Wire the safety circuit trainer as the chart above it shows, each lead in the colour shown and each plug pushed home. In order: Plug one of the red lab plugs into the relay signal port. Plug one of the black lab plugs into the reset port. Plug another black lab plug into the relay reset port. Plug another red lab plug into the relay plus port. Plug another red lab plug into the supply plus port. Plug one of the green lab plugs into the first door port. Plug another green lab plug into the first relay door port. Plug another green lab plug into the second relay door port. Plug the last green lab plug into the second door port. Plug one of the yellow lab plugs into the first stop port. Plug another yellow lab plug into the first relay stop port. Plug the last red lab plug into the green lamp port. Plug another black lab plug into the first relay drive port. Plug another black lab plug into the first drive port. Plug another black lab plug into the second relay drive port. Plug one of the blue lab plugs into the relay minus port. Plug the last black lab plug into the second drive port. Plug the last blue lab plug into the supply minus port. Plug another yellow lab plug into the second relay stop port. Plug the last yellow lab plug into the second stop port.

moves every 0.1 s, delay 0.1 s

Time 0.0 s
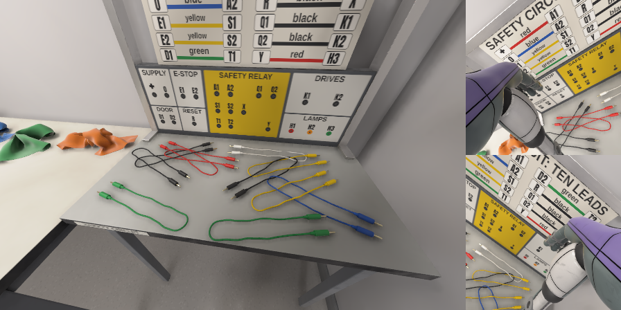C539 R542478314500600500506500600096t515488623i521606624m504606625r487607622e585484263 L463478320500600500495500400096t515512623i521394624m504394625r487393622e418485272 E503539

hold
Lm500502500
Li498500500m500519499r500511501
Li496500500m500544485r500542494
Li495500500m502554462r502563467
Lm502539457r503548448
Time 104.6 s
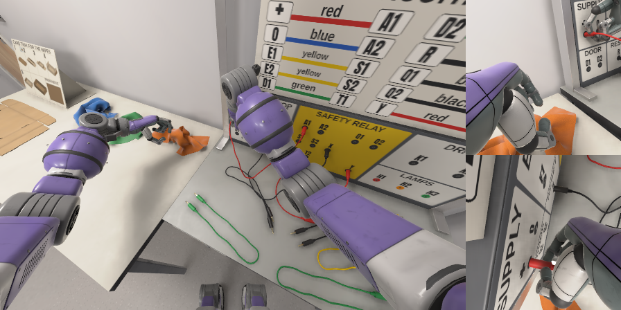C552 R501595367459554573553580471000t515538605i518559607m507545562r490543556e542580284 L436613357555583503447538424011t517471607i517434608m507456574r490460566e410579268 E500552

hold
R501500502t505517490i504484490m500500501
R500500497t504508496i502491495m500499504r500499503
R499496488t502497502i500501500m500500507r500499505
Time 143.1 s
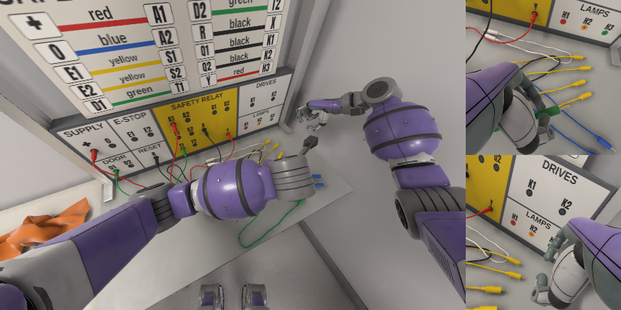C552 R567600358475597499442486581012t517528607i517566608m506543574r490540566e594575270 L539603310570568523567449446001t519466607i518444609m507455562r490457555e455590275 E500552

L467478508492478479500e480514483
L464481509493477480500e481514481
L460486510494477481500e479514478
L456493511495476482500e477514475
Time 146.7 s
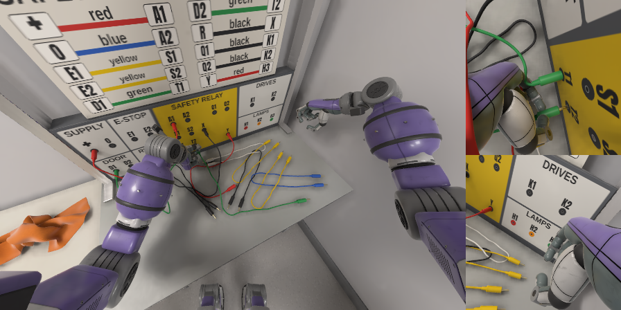C552 R567600358475597499442486581012t517528607i517566608m506543574r490540566e594575270 L466623346552543574542412522001t516466607i519444610m507455563r490457556e436603247 E500552

hold
hold
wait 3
L500500502501500500500
L499500504502498501500
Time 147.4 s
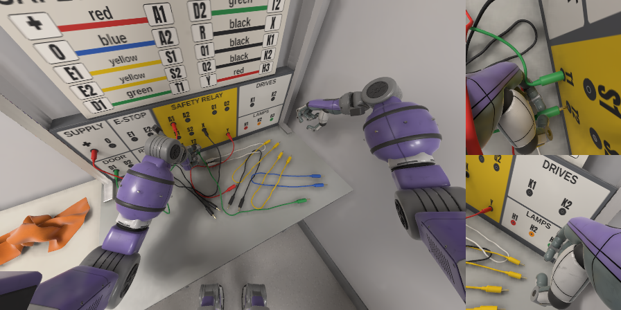C552 R567600358475597499442486581012t517528607i517566608m506543574r490540566e594575270 L466623346552543574542412522001t516466607i518444610m507455563r490457556e436603247 E500552

L499500504
L499500504
L498500505
L497500506500500500500
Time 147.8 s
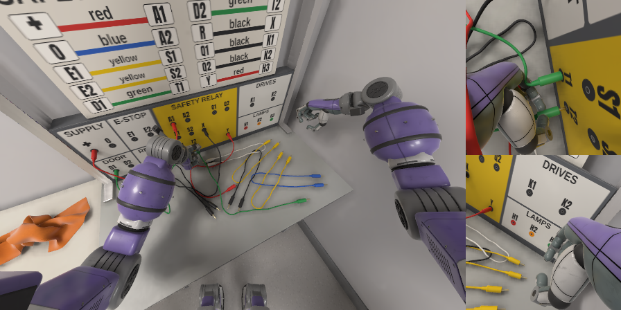C552 R567600358475597499442486581012t517528607i517566608m506543574r490540566e594575270 L466623347550542576542412521001t516466607i518444610m507455563r490457556e436603247 E500552

L497499507
L497499508
L497499508
L496499509
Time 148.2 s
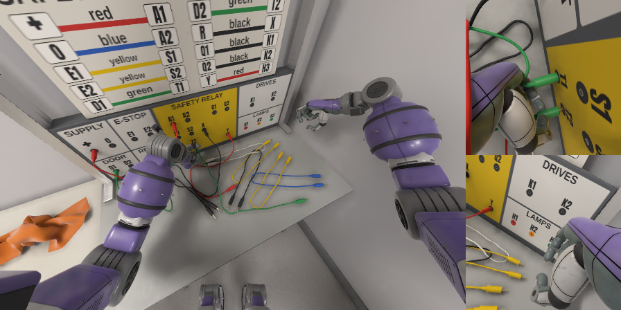C552 R567600358475597499442486581012t517528607i517566608m506543574r490540566e594575270 L465623348550542576541412522001t516466607i518444610m507455563r490457556e436603249 E500552

L496500510
L495500511
L495499511
hold
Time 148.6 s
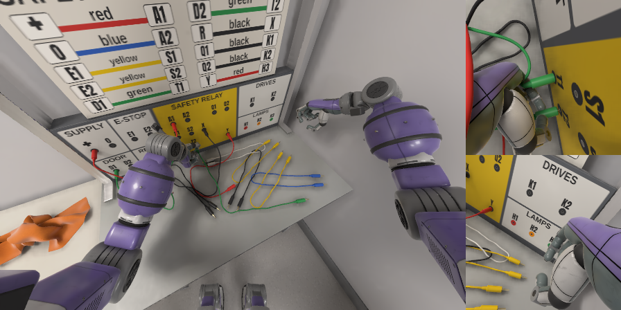C552 R567599358475597499442486581012t517528607i517566608m506543574r490540566e594575270 L464624350550542576541412522001t515465606i518444610m507455563r490457556e436603250 E500552

hold
hold
hold
hold
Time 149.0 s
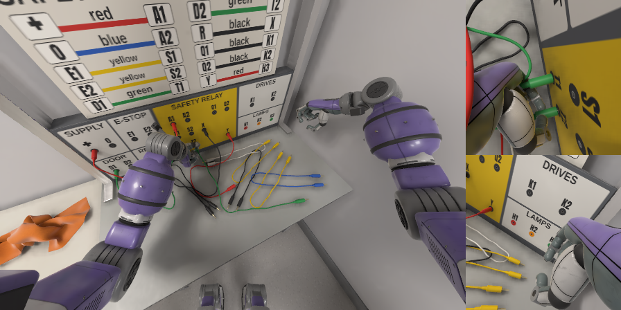C552 R567599358475597499442486581012t517528607i517566608m506543574r490540566e594575270 L464624350549542576541412522001t515465606i518444610m507455563r490457556e437603250 E500552

hold
L497499507502498501500
L497499508505492503500
L497499507506487504500
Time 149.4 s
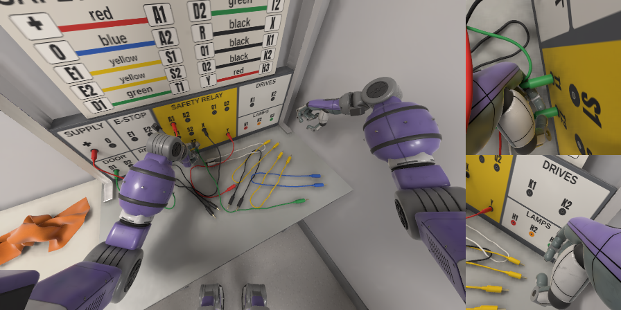C552 R567599358475597499442486581012t517528607i517566608m506543574r490540566e594575270 L464624350544540580541412522001t514465606i518444610m507455563r490457556e438603249 E500552

L497499507507485504500
L497499507508485504500e514503496
L497499507508485505500e517503496
L497498507506488504500
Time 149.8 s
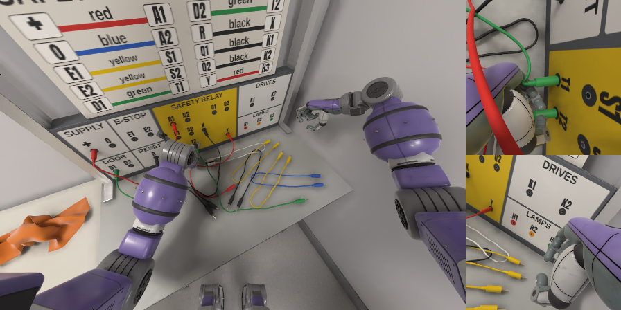C552 R567599358475597499442486581012t517528607i517566608m506543574r490540566e594575270 L464623351523534591542412522001t514465606i518444610m507455563r490457556e445605245 E500552

L497498507503493502500
L496498507
L495498509
L494498510
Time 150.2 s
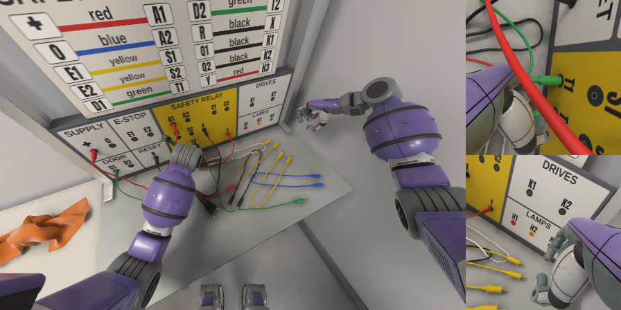C552 R567599358475597499442486581012t517528607i517566608m506543574r490540566e594575270 L464623351518532593542412523001t514465606i518444610m507455563r490457556e448606245 E500552

L493498511
L493498512
hold
hold
L494498510t507479488
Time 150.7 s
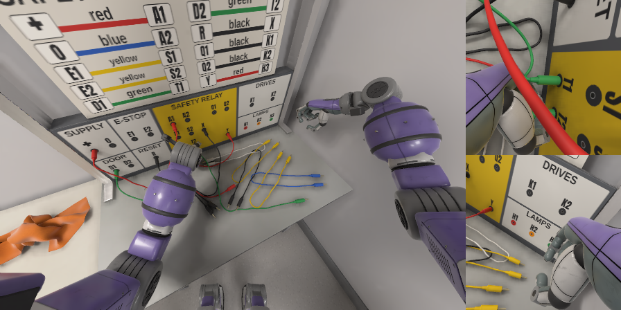C552 R567599358475597499442486581012t517528607i517566608m506543574r490540566e594575270 L463623352518533593541412523001t513465605i518444610m507455563r490457555e448606245 E500552

L495497507t506485492i504516488m500501503r500501502
L498493498t505497500i501502495m500502507r500503506
L503488486501501500500t504506502i499492498m500501507r500502506
L517486472501506500500t502508502i499492497m499500506r500502508
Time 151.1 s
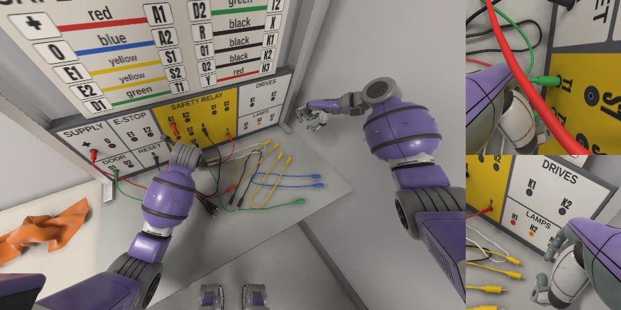C552 R567600358475597499442486581012t517528607i517566608m506543574r490540566e595575269 L464621349518532593542412522002t517465606i518439609m507457569r490459560e449606242 E500552

L531487463500512499500i499493499m499500506r500501507e497505475
L538492466499520499500t500503499i500497500m500501503r500500504e488503480
L540495472499528499500m500500502e482501487
L542497474498532501500i500501500e481499495
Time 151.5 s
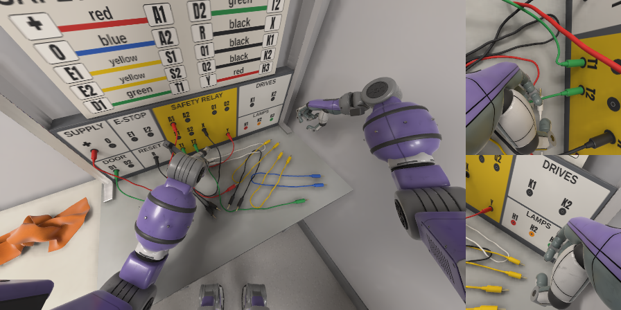C552 R567600358475597499442486581012t517528607i517566608m506543574r490540566e594575270 L480617335543532584545411510012t517472606i518433608m506457574r490460567e445607234 E500552

L543497476498533503500e483497504
L545498477498533506500e488496511
L545499478498532508500e493496517
L545500479500531510500e498496521
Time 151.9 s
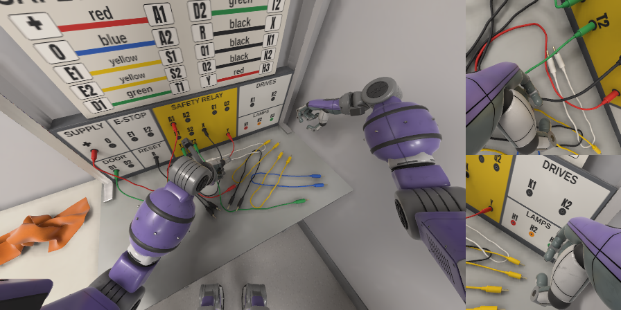C552 R567600358475597499442486581012t517528607i517566608m506543574r490540566e594575270 L500616324574539555552416490012t517472606i517434608m506457574r490460567e440606238 E500552

L545501480501530512500e503495524
L543501482503529514500e508494526
L543501483505529515500e506491532
L542503483507529516500e504488536
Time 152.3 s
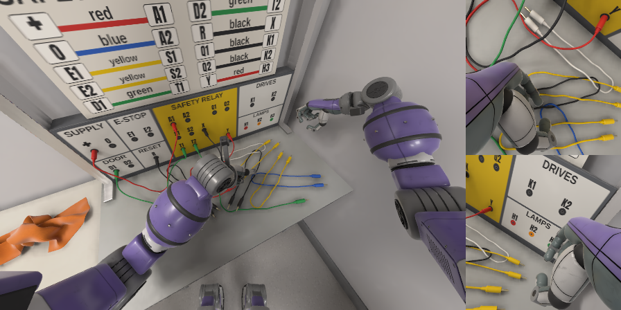C552 R567600358475597499442486581012t517528607i517566608m506543574r490540566e594575270 L519617314581554522558428461012t517472606i517434608m506457574r490460567e442603249 E500552

L539503484510527516500e509488532
L537503485512526516500e515490525
L535503486514526516500e517491521
L531504488517525515500e514492517
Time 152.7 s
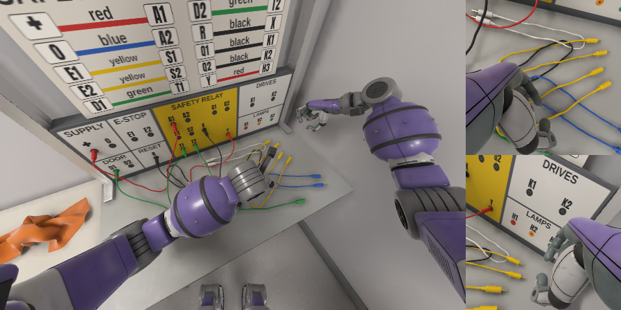C552 R567600358475597499442486581012t517528607i517566608m506543574r490540566e594575270 L535620307570571503551452428012t517472606i517434608m506457574r490460567e448599261 E500552

L529505489519524514500e512492515
L527506489521522512500e511493512
L527509489522522511500e509494510
L523514490518517508500
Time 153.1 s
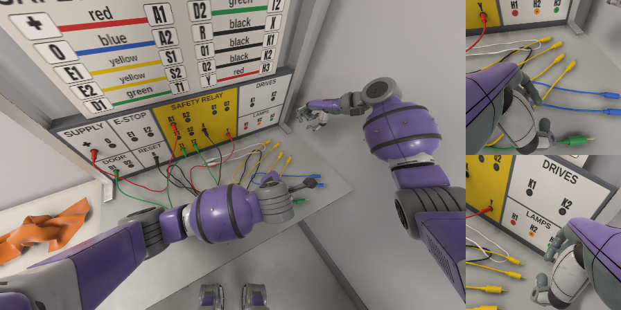C552 R567600358475597499442486581012t517528607i517566608m506543574r490540566e594575270 L547623302556583505527487405012t517472606i517434608m506457574r490460567e453596267 E500552

L518516493513511504500
L510512495507506502500
hold
hold
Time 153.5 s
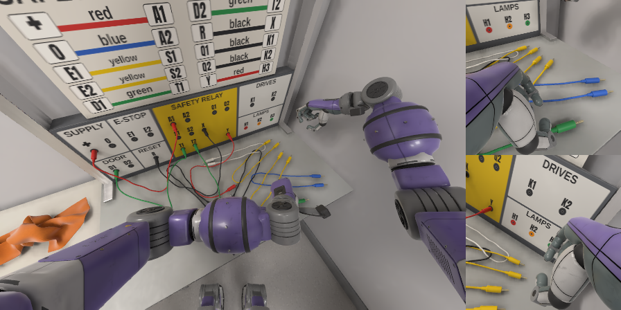C552 R567600358475597499442486581012t517528607i517566608m506543574r490540566e594575270 L551628300552585509517500402012t517472606i517434608m506457574r490460567e455596267 E500552

L500500500
L501501500
L507505499499499500500
L514511497499498500500
L516516496
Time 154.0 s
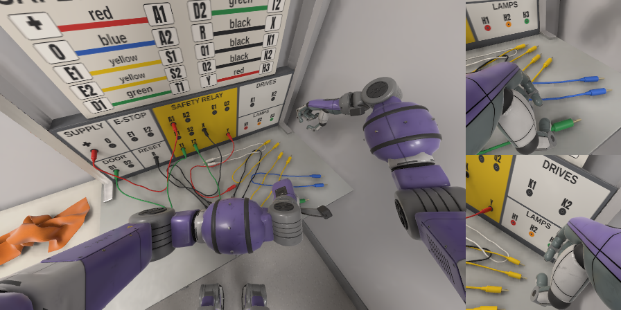C552 R567600358475597499442486581012t517528607i517566608m506543574r490540566e594575270 L554630300552585509519499402012t517472606i517434608m506457574r490460567e459596265 E500552

L514518497500499500500e515501495
L510517498e510501497
L505514499e505501497
L501509499
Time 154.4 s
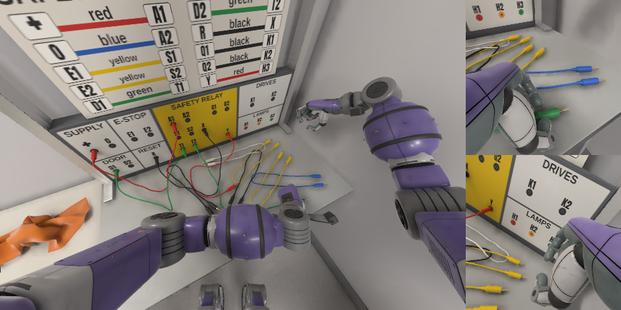C552 R567600358475597499442486581012t517528607i517566608m506543574r490540566e594575270 L559637299552585510520499402012t517472606i517434608m506457574r490460567e463597263 E500552

hold
hold
Lr500500499
Lt500497500i500503500
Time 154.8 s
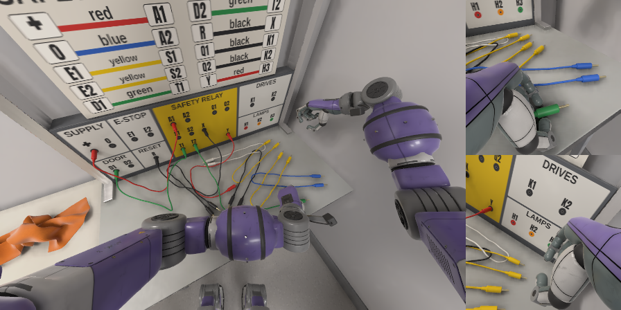C552 R567600358475597499442486581012t517528607i517566608m506543574r490540566e594575270 L559638299552585510520499402012t517472606i517434607m506457574r490460567e463597263 E500552

Lt500495500i500504500
Li500504500
Li501504500
Li501504500
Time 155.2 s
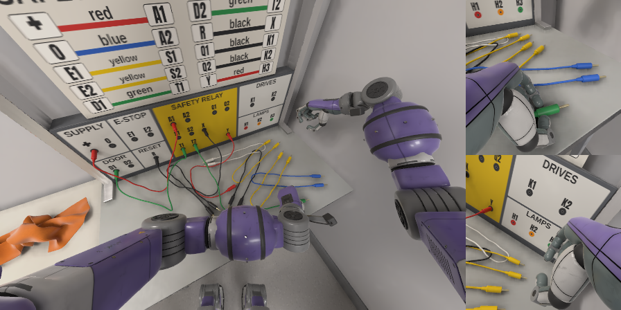C552 R567600358475597499442486581012t517528607i517566608m506543574r490540566e594575270 L559638299552585510520499402005t518467606i518438607m506457574r490460566e463597263 E500552

Lt500499500i501504500
Lt500498500i500504500
Li499500500
Lt501493497i501507497m500500499r500500499
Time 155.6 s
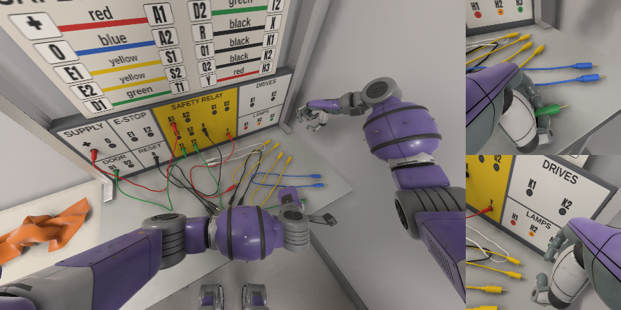C552 R567600358475597499442486581012t517528607i517566608m506543574r490540566e594575270 L559638299552585510520499402002t518466606i518441608m506457574r490460566e463597263 E500552

Lt502485492i503514492m500500497r500500497
Lt502481488i504519488m500500497
Lt502481489m500500497r500500497
Lm500500497r500500497
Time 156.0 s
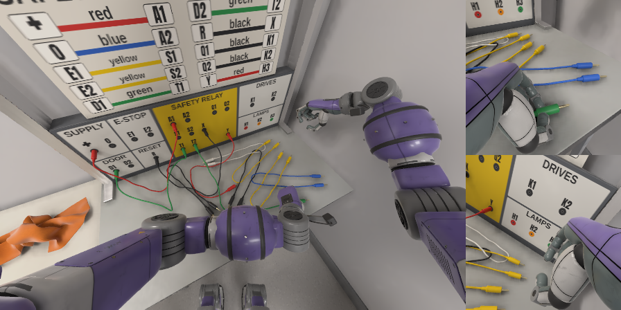C552 R567600358475597499442486581012t517528607i517566608m506543574r490540566e594575270 L559638299552585510520499402000t518464605i519443607m506457571r490460563e463597263 E500552

Lm500500497
Lm500500497r500500497
hold
L498497501m500500497r500499497
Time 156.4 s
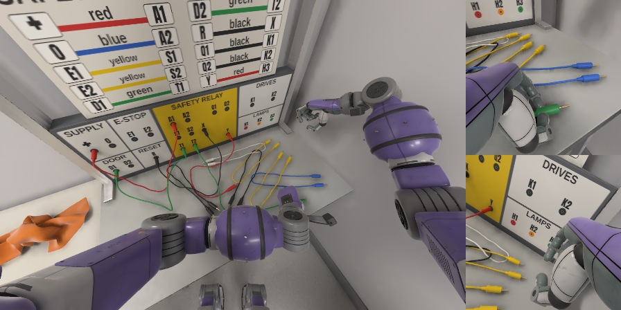C552 R567600358475597499442486581012t517528607i517566608m506543574r490540566e594575270 L559638299552585510520499402000t518464606i519443607m506457567r490459559e463597263 E500552

R498500499 L491485503
R495500497 L483471506499499499500t502484490i503516490m500500497r500499498
R490502495500498501500 L473460506497498499500t501488493i502512493r500499498e476494513
R486503493500497503500 L464455505493495498500i502513493m500499498e474493513
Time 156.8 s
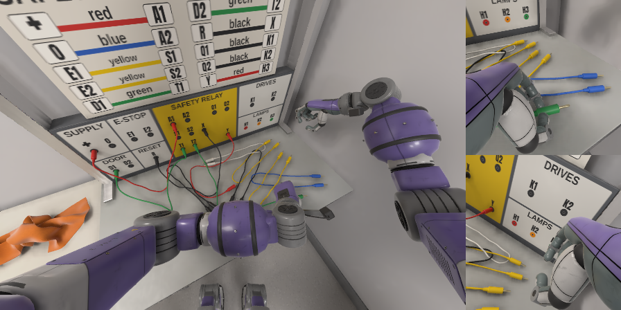C552 R565600357475597499442486580012t517528607i517566608m506543574r490540566e594576269 L552627301553584509521497402000t518464606i521443608m506457564r490458556e456596266 E500552

R482504492501496503500 L458453505487491497500t502485491i501515491r500499499e476495509
R480504491501495503500 L457457503482487495500t503483489i499516489m500498499e481497504
R479504489500495504500 L457462502479483493500t504481488i501518488m500499500e485499500
R478504489500495504500 L457468502478482492500t504481488e482496503
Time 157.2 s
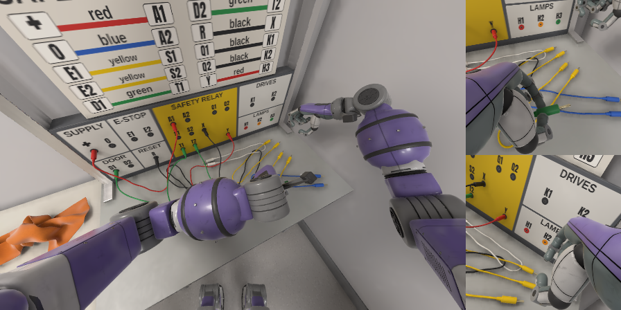C552 R556601353470595498437482576012t517528607i517566608m506543574r490540566e593579267 L533608302559581500538472412000t517464606i519443608m506455562r490457555e447595268 E500552

R477505489500495503500 L455472501478481490500e478496502
R476505489500495503500 L453474501479479488500e475498497
R474505488500495504500 L450478500480479487500e465495496
R472505487500495504500 L448481500483479487500e452488496
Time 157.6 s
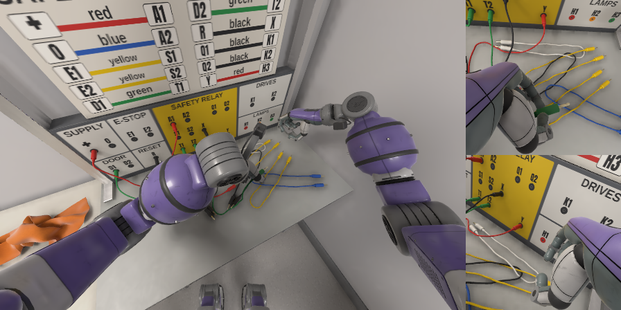C552 R546603348466594496433478571012t517528607i517566608m506543574r490540566e590583265 L514596302573568496552441438000t517464606i519443608m506455563r490457555e435593267 E500552

R470506486500495504500 L445483501485478486500e448489485
R469506485500495504500 L443487501486478485500e452496470
R468506484500495504500 L441493500488478485500e454499456
R468506484500495503500 L441499499491477486500
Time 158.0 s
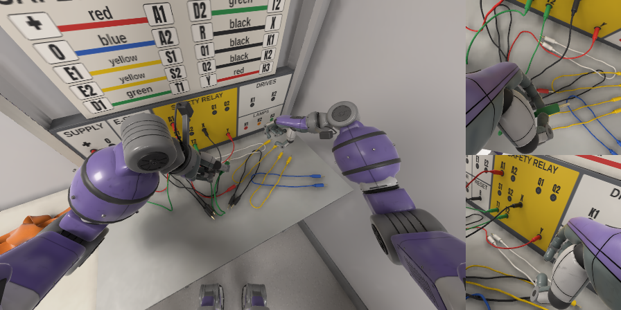C552 R534606342461592493430475566012t517528607i517566608m506543574r490540566e587587262 L493590302584553508553422466000t518464606i519443608m506455563r490457555e419590260 E500552

R467506484500494504500 L439503500493476487500
R466507484499494504500 L439508501495476488500
R466507485499494504500 L440513502497477489500
R468506485500494504500 L441518502499476490500e495499435
